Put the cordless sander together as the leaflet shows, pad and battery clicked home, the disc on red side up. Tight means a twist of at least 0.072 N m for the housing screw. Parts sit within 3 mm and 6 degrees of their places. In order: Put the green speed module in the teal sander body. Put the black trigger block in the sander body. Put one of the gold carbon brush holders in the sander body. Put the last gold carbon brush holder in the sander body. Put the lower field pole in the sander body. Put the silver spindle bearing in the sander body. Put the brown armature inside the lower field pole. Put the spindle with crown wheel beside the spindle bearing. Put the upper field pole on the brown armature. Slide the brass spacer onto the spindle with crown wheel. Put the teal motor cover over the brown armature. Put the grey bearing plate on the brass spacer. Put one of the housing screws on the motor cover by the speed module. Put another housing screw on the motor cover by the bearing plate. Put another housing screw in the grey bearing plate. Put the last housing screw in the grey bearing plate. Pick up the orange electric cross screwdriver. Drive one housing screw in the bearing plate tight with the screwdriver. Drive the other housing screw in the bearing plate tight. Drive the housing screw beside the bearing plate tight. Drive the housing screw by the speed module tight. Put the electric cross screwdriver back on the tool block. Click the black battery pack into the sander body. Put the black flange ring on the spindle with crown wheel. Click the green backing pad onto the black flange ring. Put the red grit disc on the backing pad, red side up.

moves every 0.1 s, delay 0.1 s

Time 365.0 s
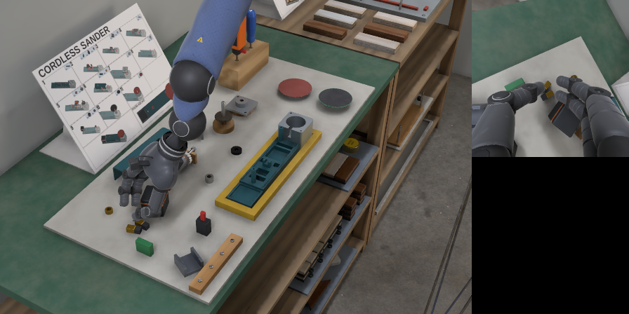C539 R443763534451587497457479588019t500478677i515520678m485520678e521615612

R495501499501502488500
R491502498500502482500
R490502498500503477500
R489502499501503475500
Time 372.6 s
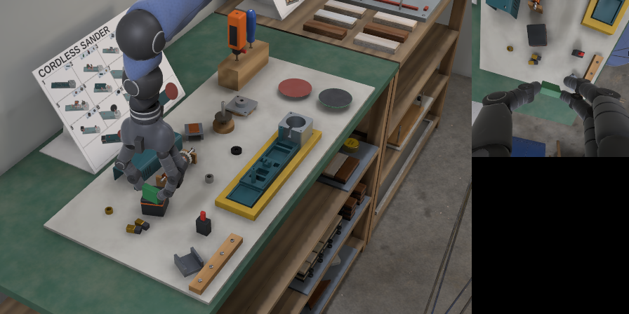C539 R457736527499600498596500473036t500472676i515534678m485527678e520619607

R546492538496500499500
R548497539496500499500
R549501540496500499500
R548500540495499500500
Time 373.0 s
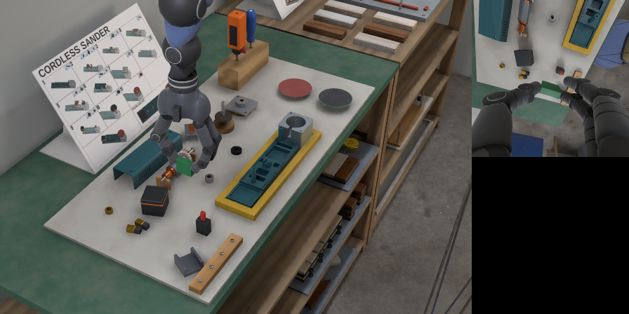C539 R477732544498600493596500473036t500472676i515534678m485527678e531609638

R547500539495499500500e534502561
R547499540496499499500
R547499538496500499500
R546506537496500499500e542519555
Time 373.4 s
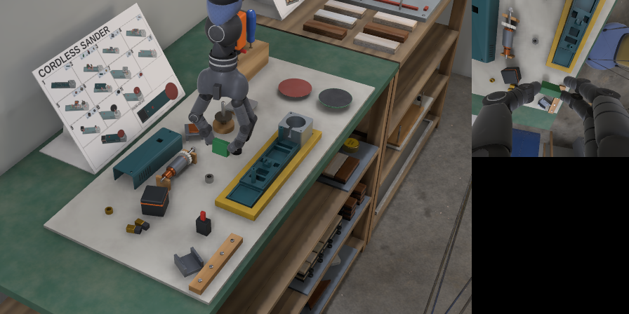C539 R494732559498599487596499474036t500472676i515534678m485527678e542609657

R544516536497500499500
R535531530498499499500
R525544521
R516555512499500500500
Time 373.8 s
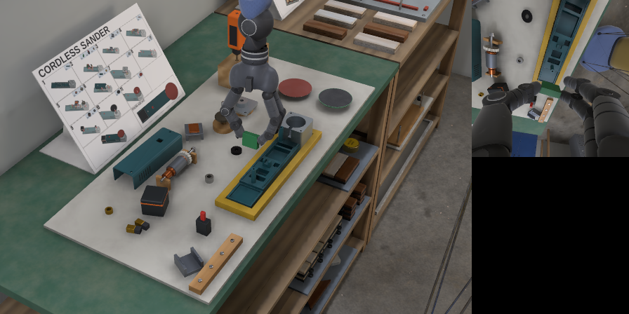C539 R511744574498598483597497474036t500472676i515534678m485527678e559620678

R509556506e507534503
R505544503
R502528501
R502514499
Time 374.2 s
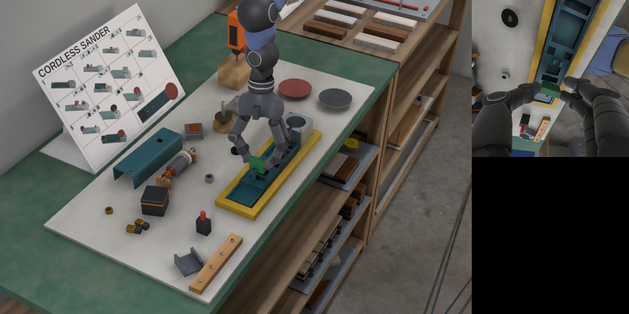C539 R513763576498598482597497474036t500472676i515534678m485527678e561632678

hold
hold
hold
hold
hold
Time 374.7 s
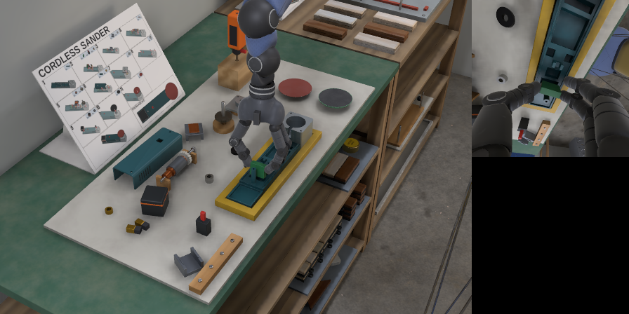C539 R513764576498598482597497474036t500472676i515534678m485527678e561633678

R500498499
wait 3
R501500498
R501502498
R501503498
R501502499500499500500
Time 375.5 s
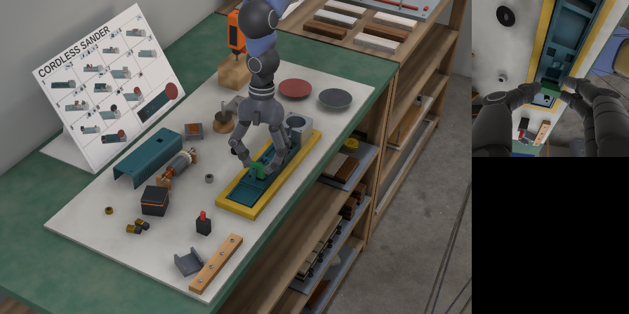C539 R513765576498598482596497474036t500472676i515534678m485527678e560633677

R501501499
hold
R500500499
R500499501
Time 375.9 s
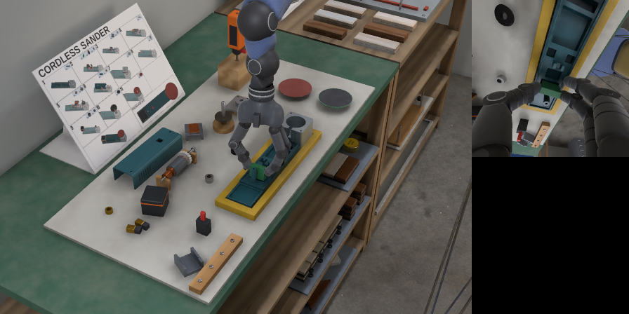C539 R513766576498598482597497475036t500472676i515534678m485527678e560634677

R500499502
R500499502
R500500500501500500500
R500500498504500499500
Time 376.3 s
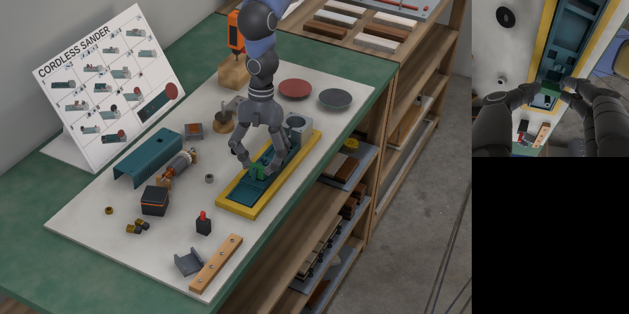C539 R513766577498598482597497475036t500472676i515534678m485527678e561634678

R500501496507501499500
R500501494508500499500
R500502494509500499500
R500502495509500499500
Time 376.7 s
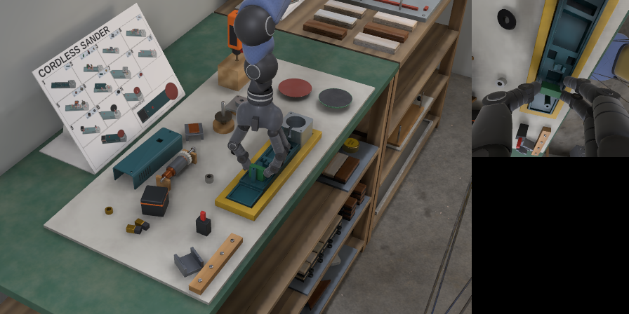C539 R513767576500600491597498475036t500472676i515534678m485528679e553633670

R501502496507500499500
hold
hold
R501499499
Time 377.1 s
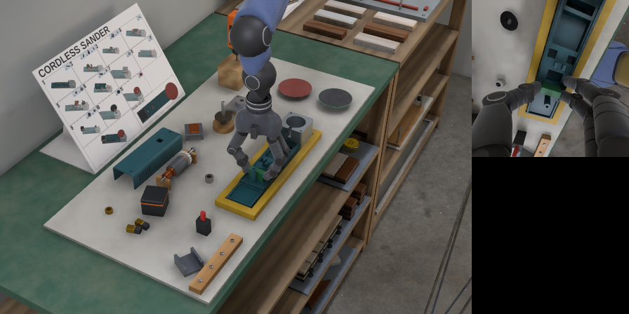C539 R513768575501600498597499474036t500472676i515534678m485528679e549633665

hold
hold
hold
hold
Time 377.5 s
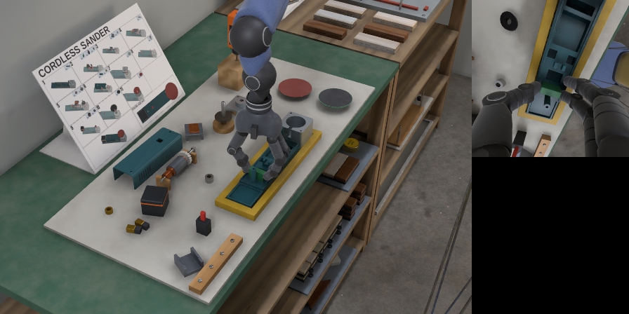C539 R513768575501600498597499474036t500472676i515534678m485528679e549633665

Rt500493500m500507500
Rt500489500m500511500
Rt500487500m500514500
Rt500496500m500505500
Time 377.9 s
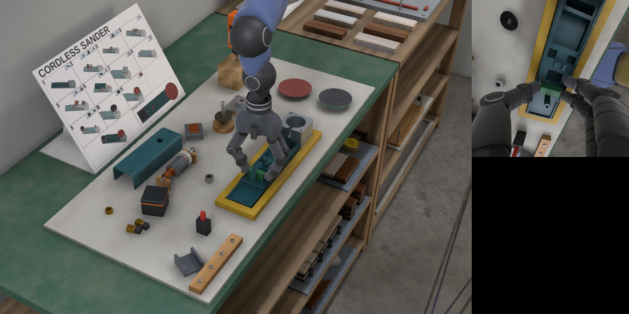C539 R513768575501600498597499474047t500464676i515534678m485535679e549633665

Rt500503500m500497500
Rm500494500
Rt500504501
Rm500497500
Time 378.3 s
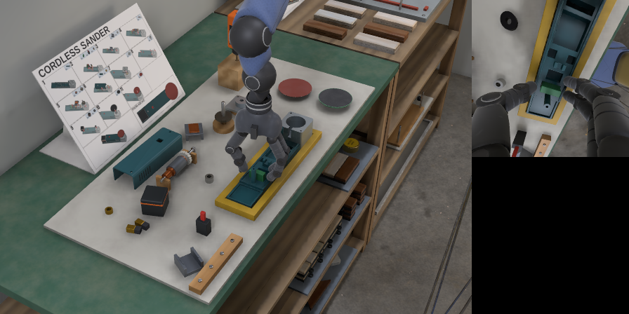C539 R513768575501600498597499474047t500465676i515534678m485535679e549633665

Rt500501500
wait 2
R501496499
R501492499e500495501
R501487499e500490502
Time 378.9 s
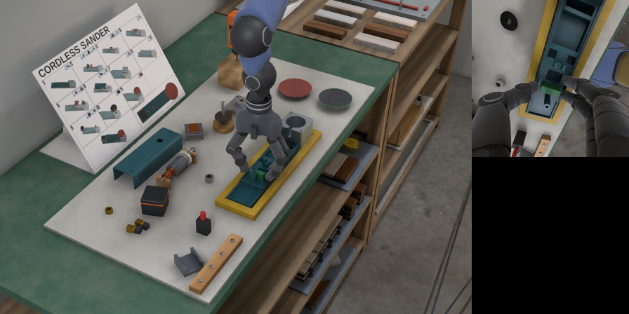C539 R513768575501600498597499474044t500466676i515534678m485532678e549633665

R501484498
R501488499
R501495499
hold
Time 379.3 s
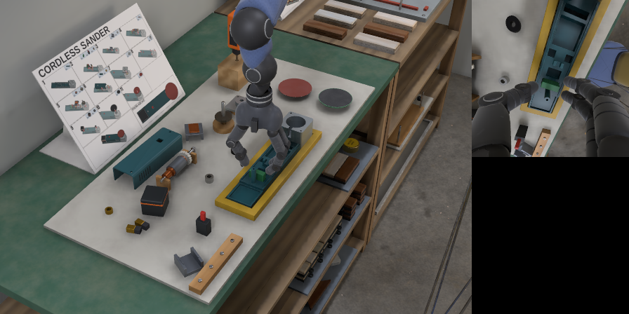C539 R513763575500600498597499474044t500466676i515534678m485532678e549629666

hold
R497488494500501500500t500502500i500498500m500497500
R492477488t500509498i500493498m500492498
R482475475500503500500t500503499i500497499m500497499
